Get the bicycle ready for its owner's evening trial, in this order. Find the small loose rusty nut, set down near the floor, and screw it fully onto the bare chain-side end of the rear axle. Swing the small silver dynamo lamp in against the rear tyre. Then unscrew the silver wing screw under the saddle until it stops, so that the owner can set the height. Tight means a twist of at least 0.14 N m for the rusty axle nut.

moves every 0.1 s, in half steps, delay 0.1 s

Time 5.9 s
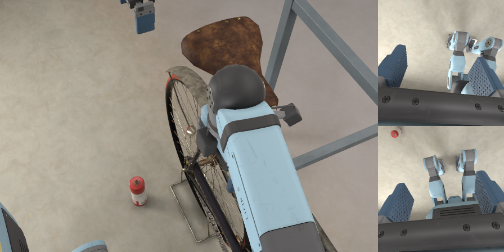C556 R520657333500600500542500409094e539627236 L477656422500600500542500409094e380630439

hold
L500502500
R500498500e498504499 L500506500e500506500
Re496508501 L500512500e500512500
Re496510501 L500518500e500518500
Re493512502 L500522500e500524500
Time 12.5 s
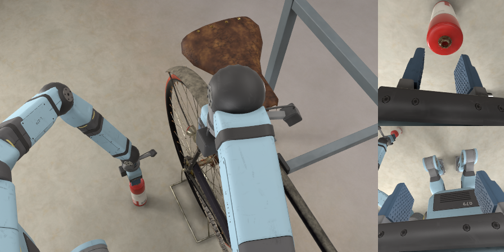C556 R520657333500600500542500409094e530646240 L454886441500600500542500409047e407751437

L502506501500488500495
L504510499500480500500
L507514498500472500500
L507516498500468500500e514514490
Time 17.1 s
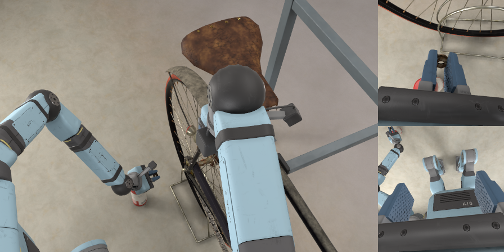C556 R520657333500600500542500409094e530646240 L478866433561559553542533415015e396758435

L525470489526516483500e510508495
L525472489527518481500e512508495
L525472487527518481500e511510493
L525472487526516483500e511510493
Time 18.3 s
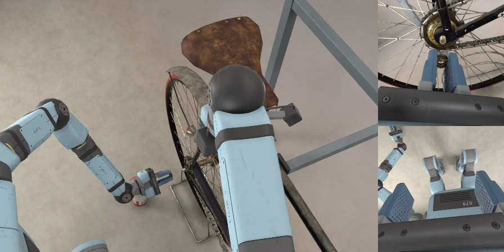C556 R520657333500600500542500409094e530646240 L493848426590502543532564430015e403764432

L500498500
hold
hold
L504500501495500496500
L506500502487500494500
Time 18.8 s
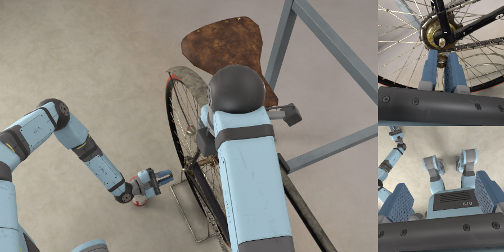C556 R520657333500600500542500409094e530646240 L493848425591501542532564430015e403764432

L509500505478500491500
L513498506473500487500e507500498
L515500505469500486500e509502497
L515500505467500485500e506504496
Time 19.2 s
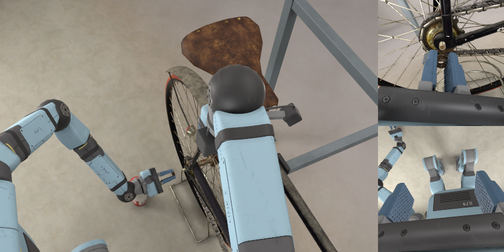C556 R520657333500600500542500409094e530646240 L496848426591500541536548420015e404764431

L515500505467500485500e503504497
L515500505469500486500e505504497
L511500504476500488500
L508498502485500493500
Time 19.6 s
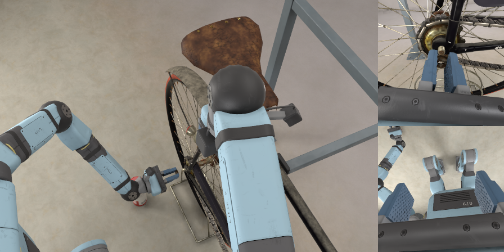C556 R520657333500600500542500409094e530646240 L499848428591501542540523411015e405765430

L502500501492500498500
L500500500
L500500500
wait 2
L504500501
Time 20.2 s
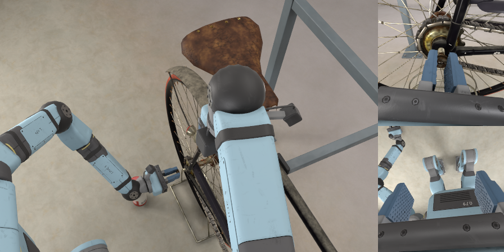C556 R520657333500600500542500409094e530646240 L500848428591501542541518410015e405765430

L508500502
L513500506
L515500507
L513500506
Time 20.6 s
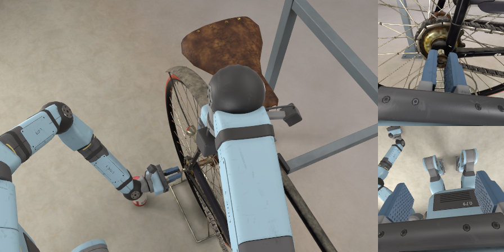C556 R520657333500600500542500409094e530646240 L501848428591501542541518410015e406765430

L511500506
L511500506
L510500503
L508498502
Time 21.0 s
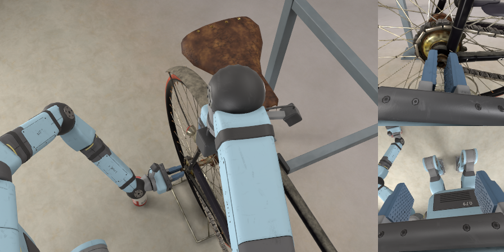C556 R520657333500600500542500409094e530646240 L504848430591501542541518410015e407766429

L505498504
hold
hold
L504498501522500509500
L504498501546500521500e515494500
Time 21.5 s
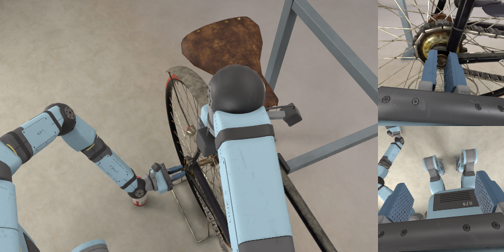C556 R520657333500600500542500409094e530646240 L505848430591501542541520411015e407766429

L506498502569500533500
L506498502588500541500
L506498502595500543500e520490502
L506498502595500543500
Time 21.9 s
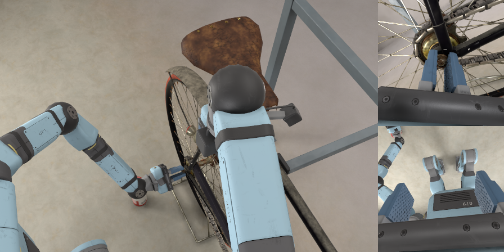C556 R520657333500600500542500409094e530646240 L505848430591501542528573438015e410765429

L506498502597500546500e523488501
L506498502597500546500
L506498502597502546500e523488501
L506498502595502545500
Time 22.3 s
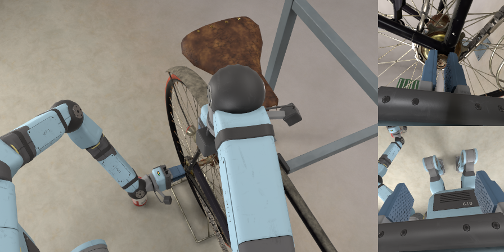C556 R520657333500600500542500409094e530646240 L505848430591501542497600504015e414762429

L506500502595500545500e525488500
L504500501597500546500
L506500502597502546500
L504500501597502546500e504498499
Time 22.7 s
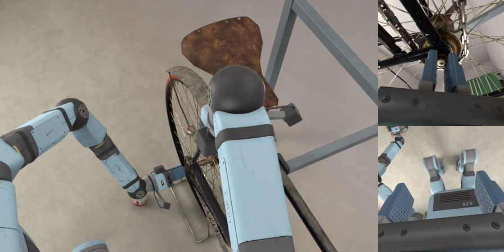C556 R520657333500600500542500409094e530646240 L505848430591501542468566568015e418760430

L504500501595502545500
L504500501595500545500e500500500
L504498501597500546500
L504498501597502546500
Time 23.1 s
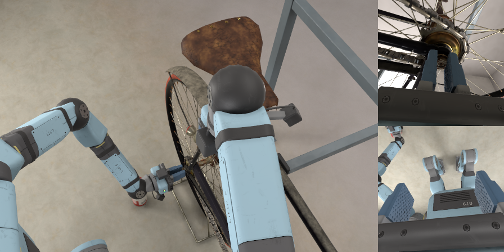C556 R520657333500600500542500409094e530646240 L505848430591500542458493590015e419760430

L502498501597502546500e498500499
L502498501597502546500
L502498501595500545500e496502501
L502498501595500545500
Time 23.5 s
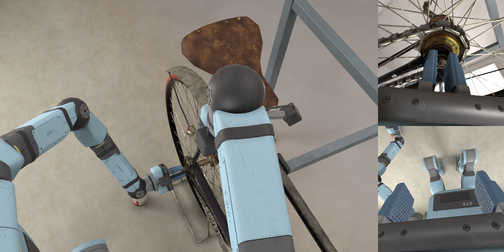C556 R520657333500600500542500409094e530646240 L505848430591501542474423558015e419759430

L500498500595502545500e502502501
L500498500595502545500e497500501
L500498500595500545500
L500498500592500542500
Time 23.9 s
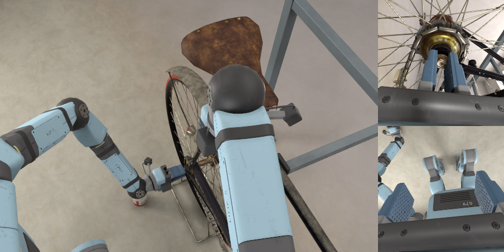C556 R520657333500600500542500409094e530646240 L505848430591500542505401490015e419760430

L500498500577502535500
L500498500557500526500e517490499
L500498500531500514500
L500498500511500506500
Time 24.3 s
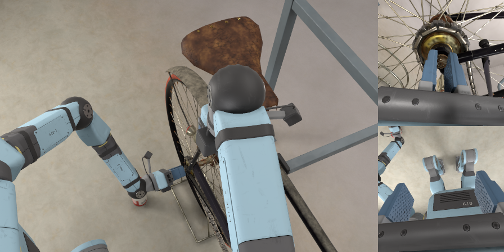C556 R520657333500600500542500409094e530646240 L505848430591500542527422443015e422758429

hold
hold
L500498500500500500511
hold
hold
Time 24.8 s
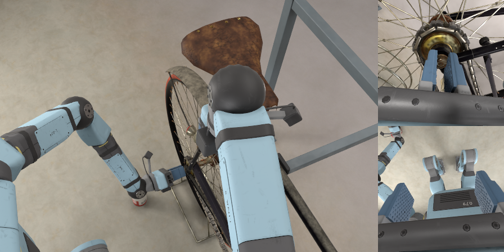C556 R520657333500600500542500409094e530646240 L505848430591500542528424442017e423758429

hold
L498502499496500499500
L498502499478500489500
L500500500454500479500
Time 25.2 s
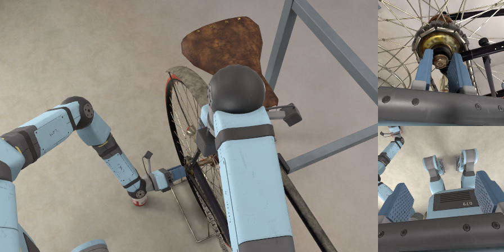C556 R520657333500600500542500409094e530646240 L505848430591500542526421444026e423758429

L500500500431500467500
L500500500414500460500e483510501
L500500500407500456500
L500500500405500455500
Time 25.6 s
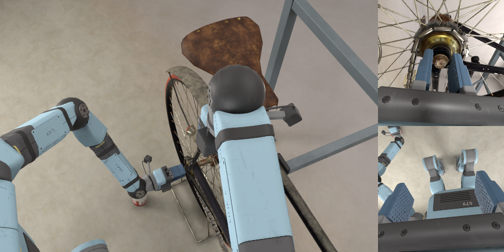C556 R520657333500600500542500409094e530646240 L505848430591500542502400496026e419759430

L500502500405500455500e481510500
L498500499405500455500
L501498498405500455500
L500500500405500455500e484508497
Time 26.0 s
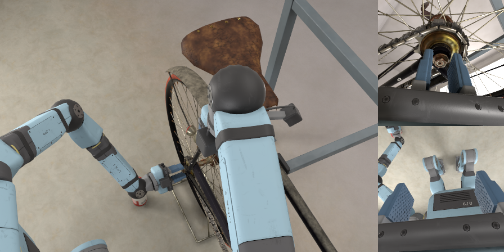C556 R520657333500600500542500409094e530646240 L505848430591500542471427562026e414762430

L500500500405500455500
L500502500407500456500
L500502500407500456500e486508498
L498500499405500457500
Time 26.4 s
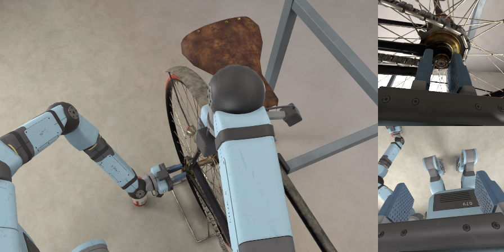C556 R520657333500600500542500409094e530646240 L505848430591500542458498591026e410764429

L500498500405500455500
L500500500405500455500e486508498
L500500500405500455500
L500500500405500455500
